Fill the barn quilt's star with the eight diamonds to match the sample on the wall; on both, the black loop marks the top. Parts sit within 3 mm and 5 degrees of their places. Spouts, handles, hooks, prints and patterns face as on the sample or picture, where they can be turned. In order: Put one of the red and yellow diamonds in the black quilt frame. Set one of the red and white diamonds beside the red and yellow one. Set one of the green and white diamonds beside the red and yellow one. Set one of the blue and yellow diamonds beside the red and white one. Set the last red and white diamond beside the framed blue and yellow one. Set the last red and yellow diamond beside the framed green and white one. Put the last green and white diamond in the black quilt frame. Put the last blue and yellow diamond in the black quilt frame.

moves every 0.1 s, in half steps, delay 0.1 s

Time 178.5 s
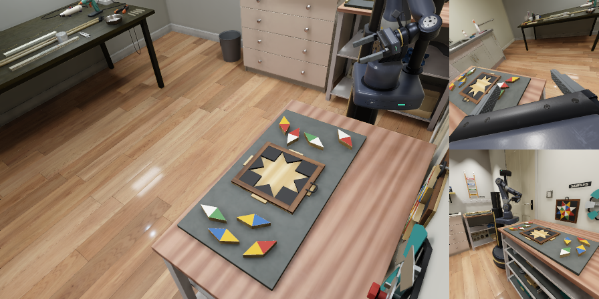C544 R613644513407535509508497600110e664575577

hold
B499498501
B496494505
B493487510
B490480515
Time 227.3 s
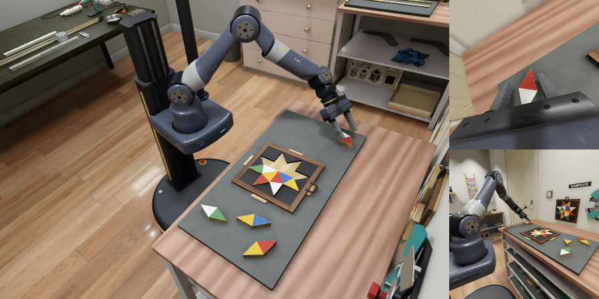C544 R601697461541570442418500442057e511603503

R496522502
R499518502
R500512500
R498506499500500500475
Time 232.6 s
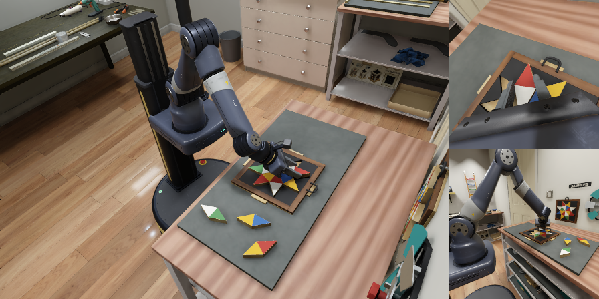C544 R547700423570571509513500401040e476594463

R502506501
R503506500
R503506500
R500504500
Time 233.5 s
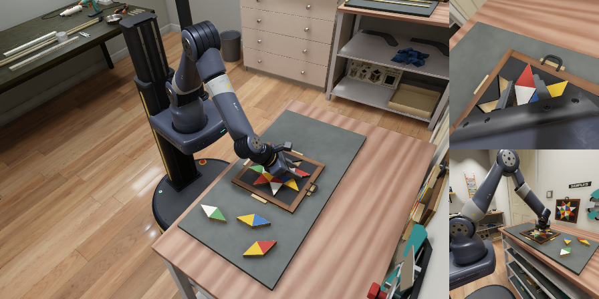C544 R547703423570571509513500401044e477595461

hold
R498496499
R498490499498500499500
R500482500497500498500
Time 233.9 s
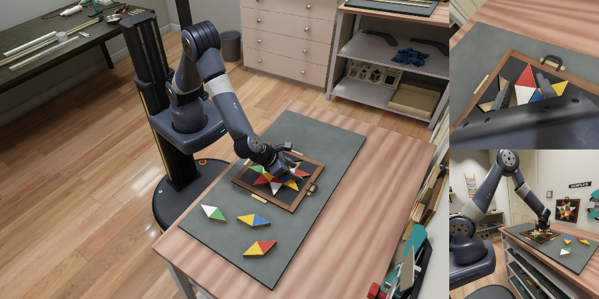C544 R547702423570571509513500401054e477595461

R499474502497500498500
R494470495495500496504
R484468478497502498500
R474470455500506497500
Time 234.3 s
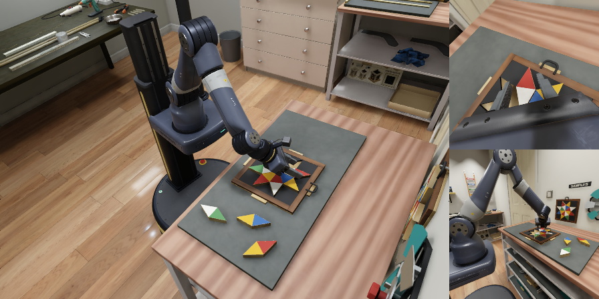C544 R547697422572569507513496401058e475592464

R459476429502508497500
R447484408504510498500
R439492391506510499500
R437496387506510499500
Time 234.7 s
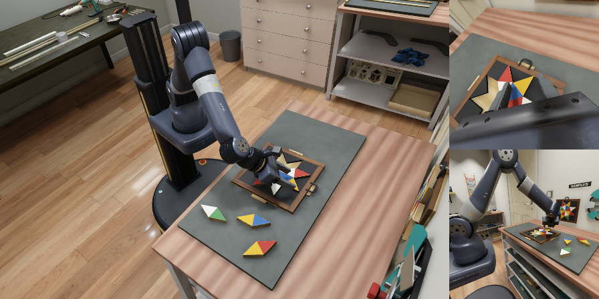C544 R538693405573568504507498400058e469593459

R437500387504510501500
R436500389502508501500
R436502389500506503500
R437504390499506504500
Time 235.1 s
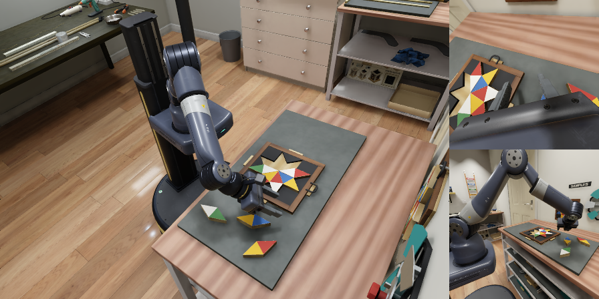C544 R526693383573569502501501400058e463602447

R439508394496506505500
R449510409496504505500
R462512434
R477510460498502503500
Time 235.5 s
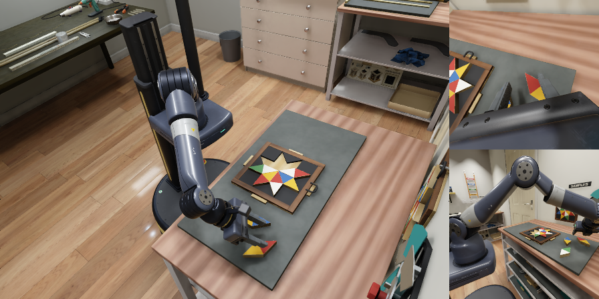C544 R513694361570571499498500400058e458614436

R490506483
R498502496
R499500502
hold
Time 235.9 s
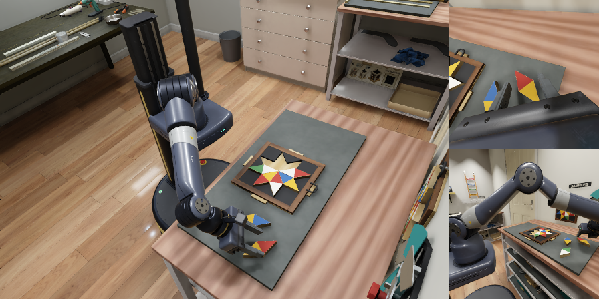C544 R510696355569572498497500400058e457619433

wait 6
R500498503
hold
hold
hold
R499504502
R498512503
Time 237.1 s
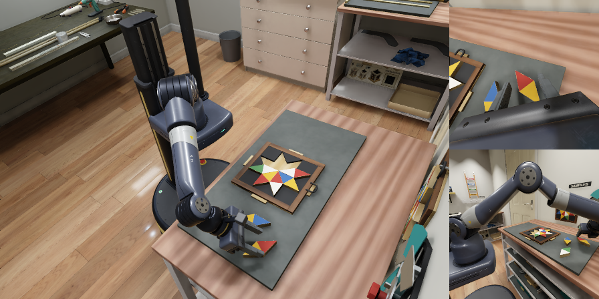C544 R510697355569572497497499400058e457619433

R499520504
R499522504
R500524503
R499520502
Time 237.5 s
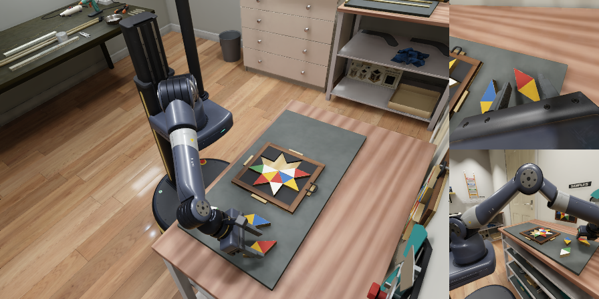C544 R510700356569572497497499400058e457620432

R499512502
R499506502498500499474
hold
hold
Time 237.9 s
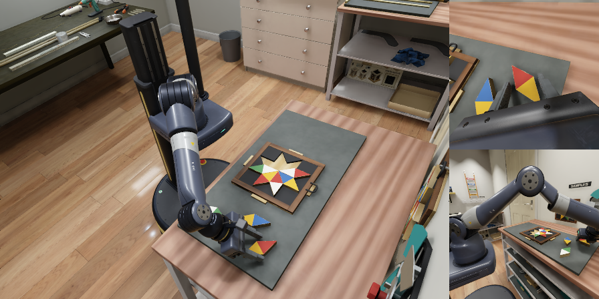C544 R510704356569572497497499400055e457622431

hold
hold
hold
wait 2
R499488502
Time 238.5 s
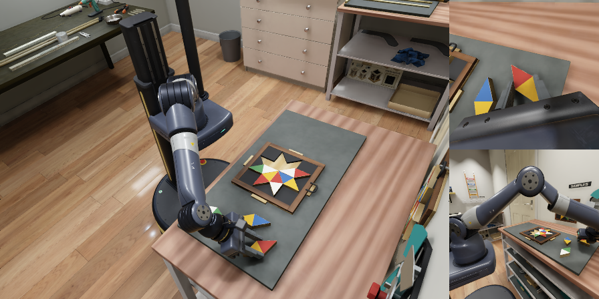C544 R510704356570572497497499400040e457622431

R499478502500498500500
R499466502497498500500
R499458504496502499500
R503452520498512496500
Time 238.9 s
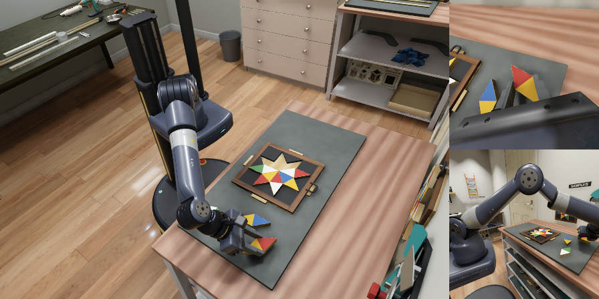C544 R510699356570572497498498400040e457620432

R506452535504522495500
R511460558510538493500
R515472579516554492500
R517484598518562496500
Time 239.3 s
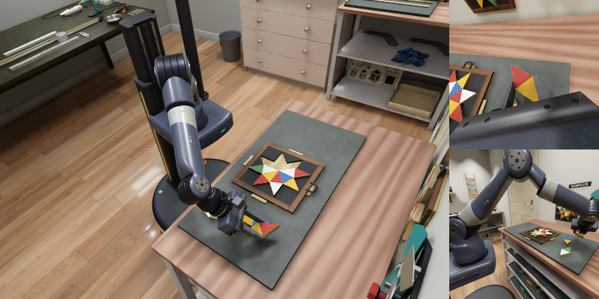C544 R511691362571569487481501402040e457607441

R516494605517562498500
R518500606516560499500
R516502605512558501500
R516502605508554503500
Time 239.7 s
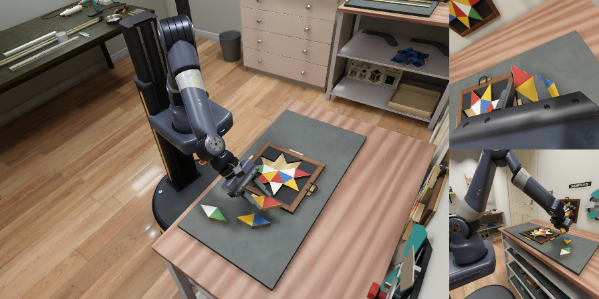C544 R515689384562570464439513422040e460589462

R515502604505550504500
R515500604502546504500
R516502602500542507500
R516506602498538509500
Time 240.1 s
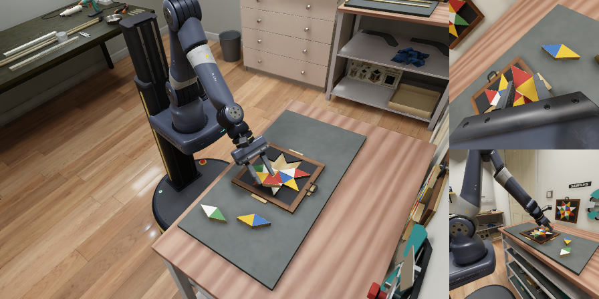C544 R520689409541573445412514454040e464580482

R514510601497536510500
R513514595494532511500
R512518587494528511500
R509520564494520511500
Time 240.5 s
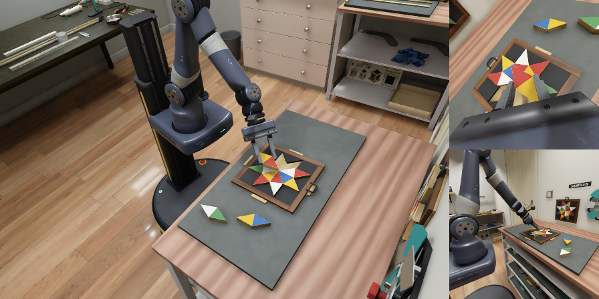C544 R523691431520573434403506478040e470578493

R506518542496514509500
R504514521
R501508506500502503500
R497504500
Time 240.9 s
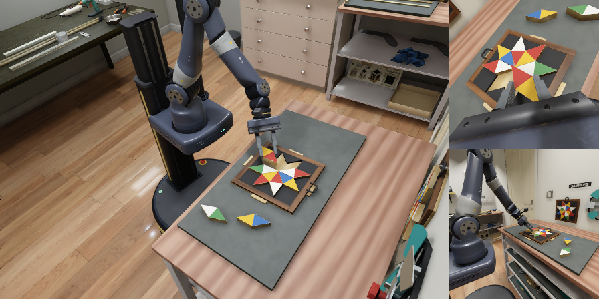C544 R524695439510572431401501487040e477580497

R498502499
hold
hold
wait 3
R498500499
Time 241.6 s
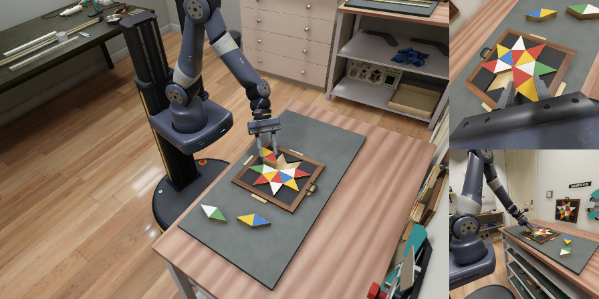C544 R524695439509572431401500487040e478581496

hold
hold
R498498499
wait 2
R498504499
R501508498498498499500
R501510498497498500500
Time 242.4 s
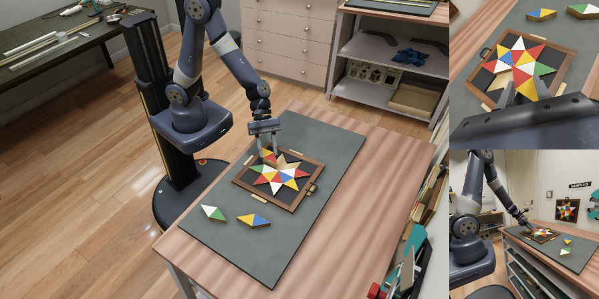C544 R524695438510572431401500487040e479581496

R500510500
R498510499
R498510496
R499508494
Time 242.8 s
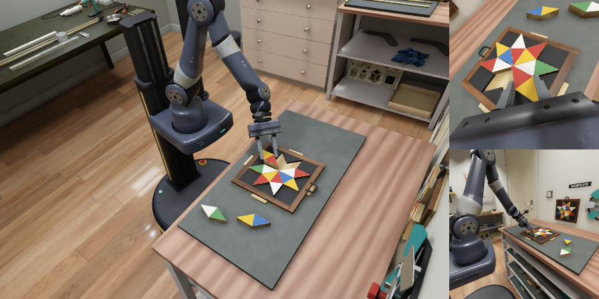C544 R525698438510571430401500486040e481582495

R500508493
R500508493
R499508494
R498506499
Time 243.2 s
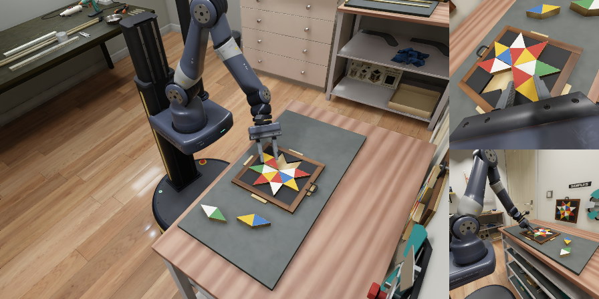C544 R525700437510571430401500486040e483583493

R496506502
R496508505
R498508503
R497506500
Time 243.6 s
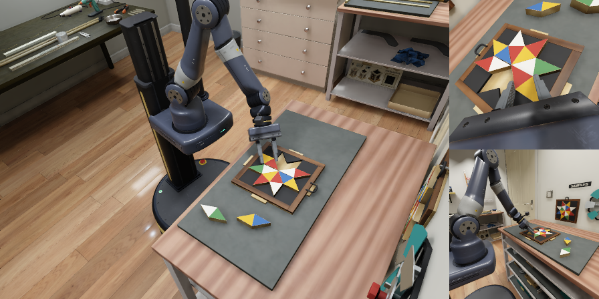C544 R525702437510571430401500486040e484584493

hold
hold
R497500500500500500514
hold
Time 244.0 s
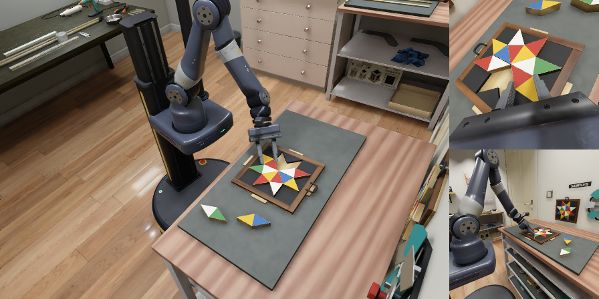C544 R525702437510571430401500486041e485585493

hold
hold
hold
R498494499
R498488499500500497500
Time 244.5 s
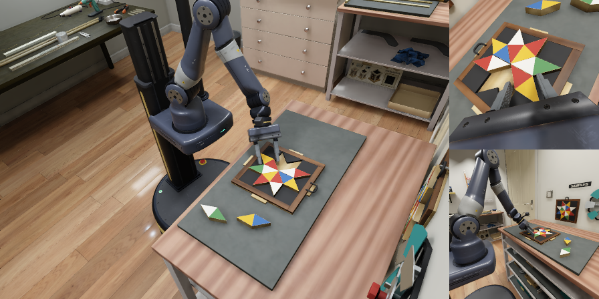C544 R525703437510571430401500485054e485585493

R500480500498500496500
R498474499498502493503
R492468494497508490500
R484466485500516490500
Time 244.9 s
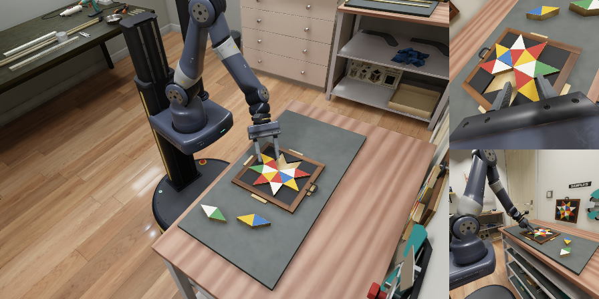C544 R525698437512570429401504487057e482583494

R469468472501530488500
R452476457505546486500
R442484447509558484500
R438492443512564484500
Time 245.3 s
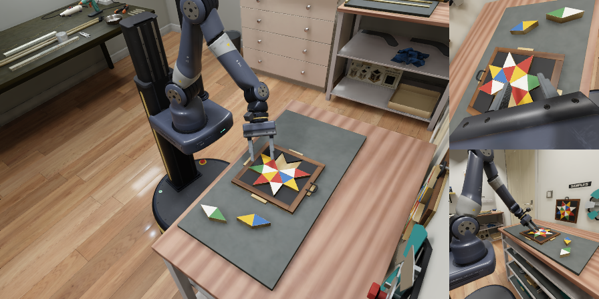C544 R517692430500571430402513514057e476580494

R436498442516568482500
R436498442517570480500
R435498441518572479500
R436500442518570476500
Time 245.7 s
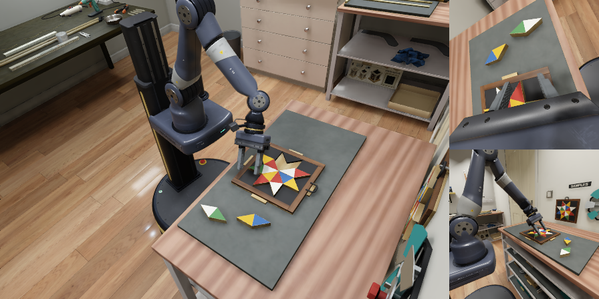C544 R503691417478581445424521562057e474581487

R436502442519570472500
R436502442520568470500
R435506443521566468500
R436510442521566466500
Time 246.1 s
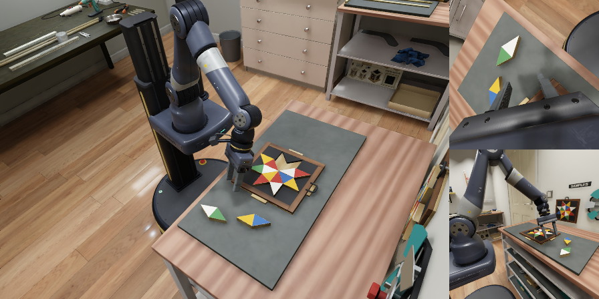C544 R489692404474593472470520593057e469584476

R438514443519562464500
R442516447519554464500
R452516457514544471500
R466516469511532478500
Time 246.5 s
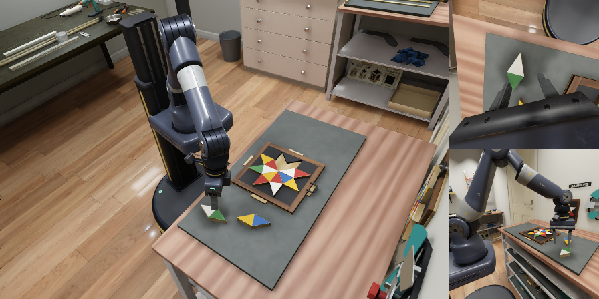C544 R476695391493600495517506598057e461589463

R482512484507516488500
R492508494504506495500
hold
hold
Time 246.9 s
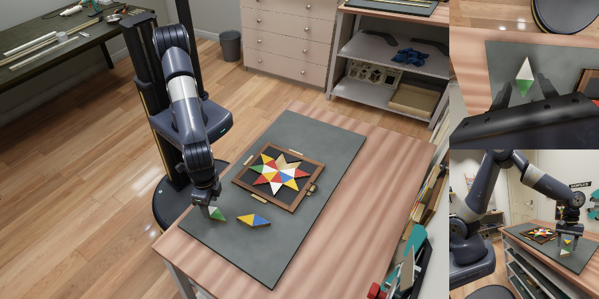C544 R473698388500600500528500596057e457592457

R499500502
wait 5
R500498503
hold
hold
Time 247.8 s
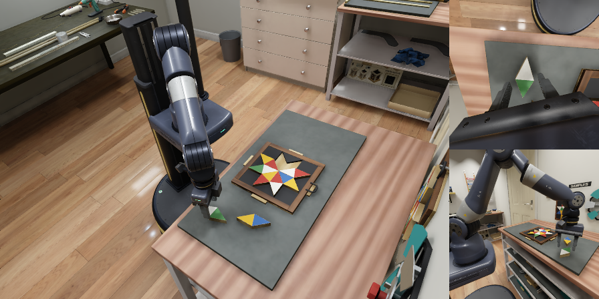C544 R473698388500600500528500596057e457592457

R500500503
R502506501
R503512500
R503520500
R502524501497500500500
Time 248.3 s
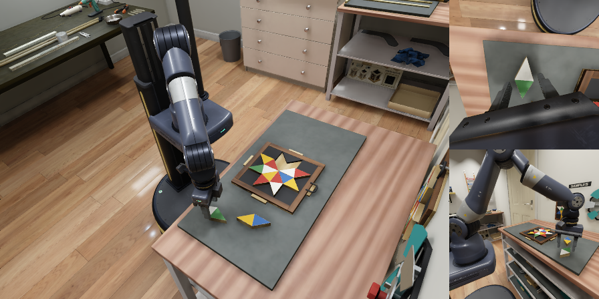C544 R473700388500600500528500596057e457593456

R500522500
R499518502
R499514502
R499508502500500500475
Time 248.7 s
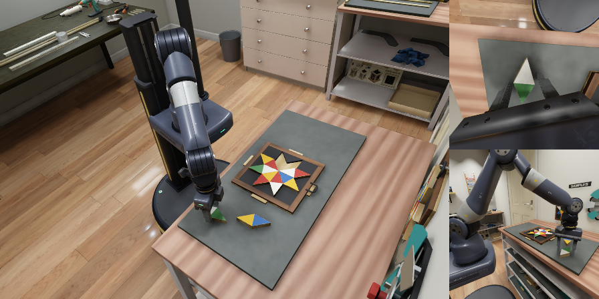C544 R474704388500600499528501596057e458594454

hold
hold
hold
hold
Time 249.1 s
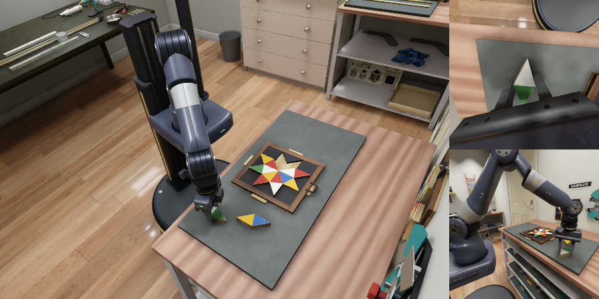C544 R474706388500600499528501596042e458595454

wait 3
R502490501
R502480501497498500500
R499468502496498499500
R500458503494502498500
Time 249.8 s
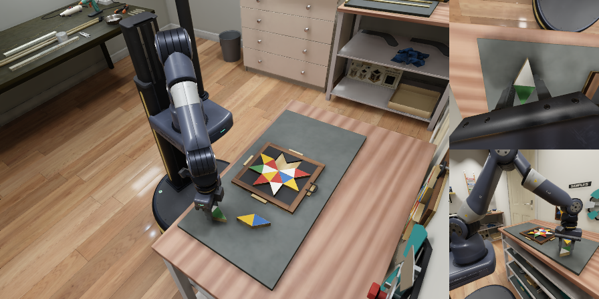C544 R474704388500600498527502596040e458594455

R511452508492510497500
R526454519492520497500
R544462531497534498500
R560474540501548496500
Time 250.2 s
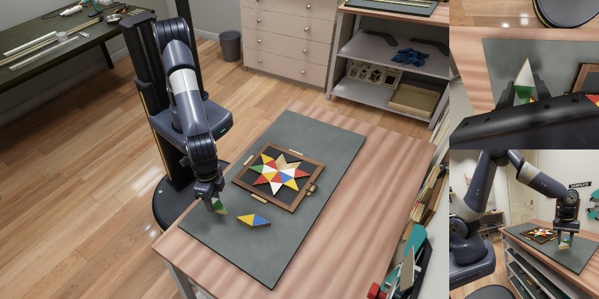C544 R477694390501600493534506594040e457589462

R570488547504556495500
R574496551506560495500
R577500551505562496500
R576500552505562496500
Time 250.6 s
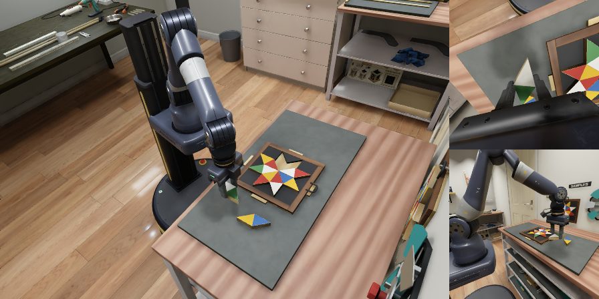C544 R489691398501600494563504577040e462586468

R576500552505560496500
R574498551505560496500
R576500552504562498500
R577500551502562497500
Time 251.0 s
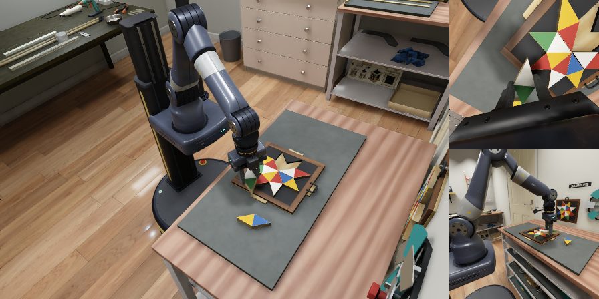C544 R507691411501600497593500537040e469586472

R577500551502560497500
R574498551502560497500
R574502551503562500500
R574506551503562500500
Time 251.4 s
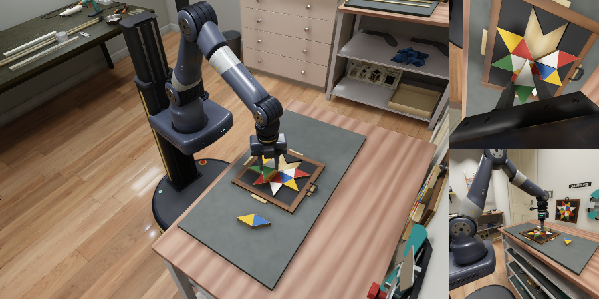C544 R524691422502600498600498492040e476586476

R574512548503558500500
R565516544503554500500
R549518534503542500500
R530518523503528500500
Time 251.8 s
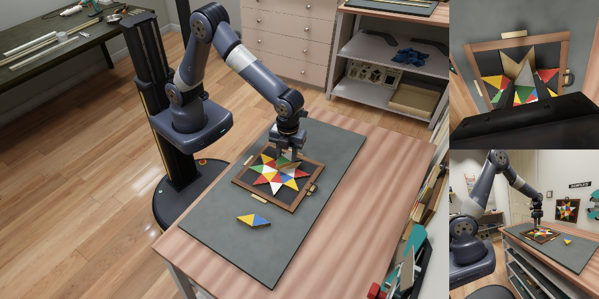C544 R538693431501600499589499455040e484589478

R514512511502514501500
R503508502
R500504500
hold
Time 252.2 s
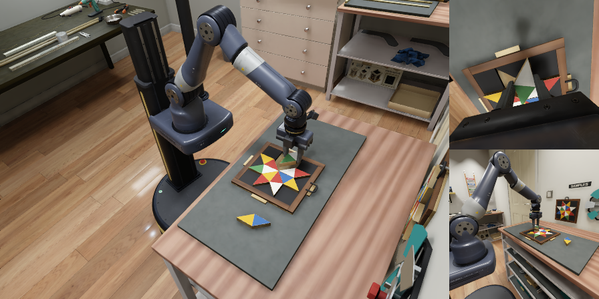C544 R545697435500600500580500440040e488592478

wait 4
R497498500
hold
R496498499
hold
hold
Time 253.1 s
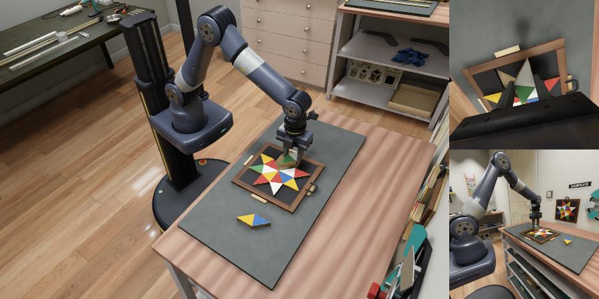C544 R544697435500600500580500440040e488592477

hold
R498500499
R497504498
R497508498
R497510498
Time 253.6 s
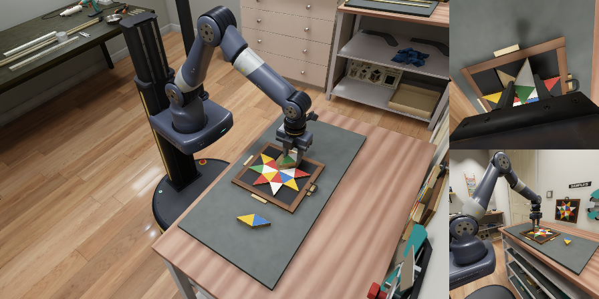C544 R544698435500600500580500440040e488592477

R497510498
R495508496
R495508496498500499500
R494508495
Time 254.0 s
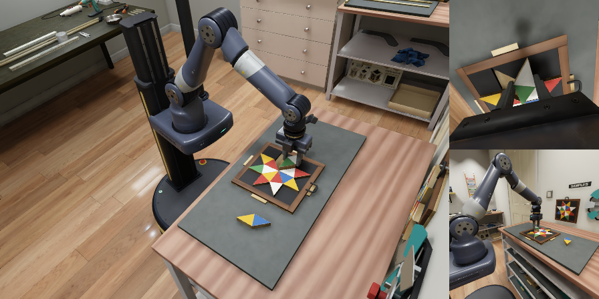C544 R544700434500600500580500440040e489593476

R494506495
R495506496
R497506500
R500508503
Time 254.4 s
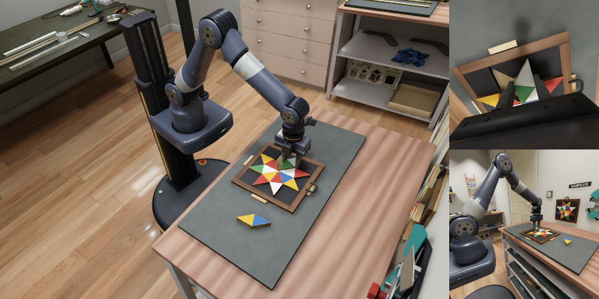C544 R543702433500600500580500440040e489593475

R503506502
R502506501
R499504502
hold
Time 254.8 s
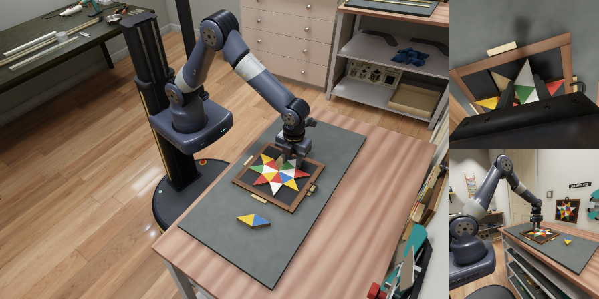C544 R544704434500600500580500440040e490594475

hold
R497500500500500500513
hold
hold
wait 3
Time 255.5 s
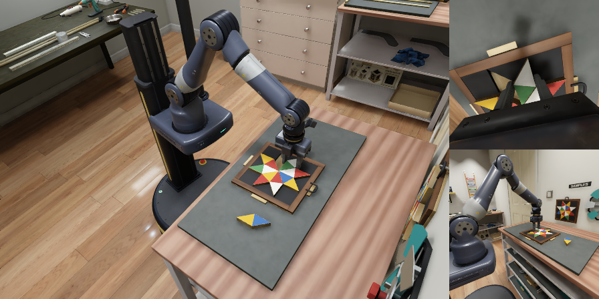C544 R544704434500600500580500440043e490594475

hold
R500492500
R500486500
R497478500498500496500
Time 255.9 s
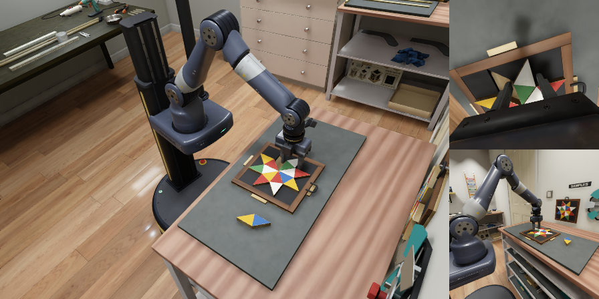C544 R544703434500600499580500440053e490594475

R496470499496502495504
R488464486496508495500
R477466468498514496500
R459472442498524499500
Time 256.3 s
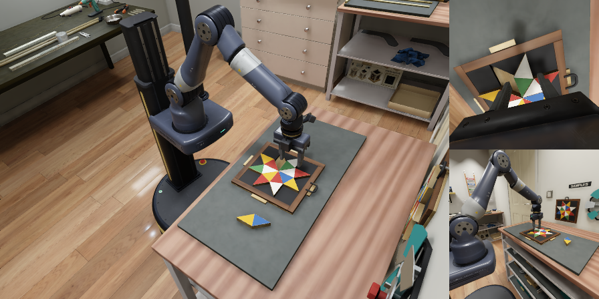C544 R542697432503600497577496437057e487591477

R441480415502536501500
R429490399503544502500
R425496391503546502500
R423500389503546502500
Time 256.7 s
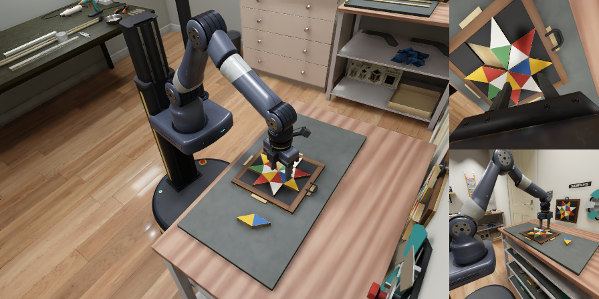C544 R531694416502600498561497421057e481591470

R421504388503546502500
R423506392502544501500
R430506400500540500500
R445508423499530502500
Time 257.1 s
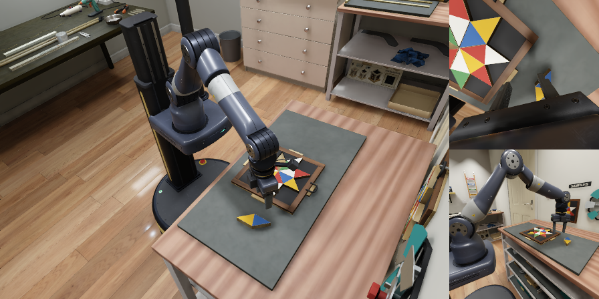C544 R513695389501600500527500404057e476598457

R461508448499520502500
R480506473500512500500
R493504490
hold
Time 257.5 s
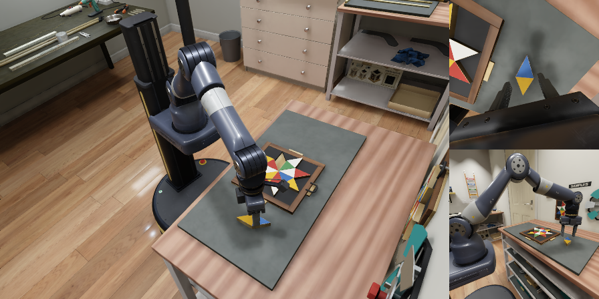C544 R507697379500600501513501401057e473604449

hold
hold
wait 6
R500504503
R500512503499498502500
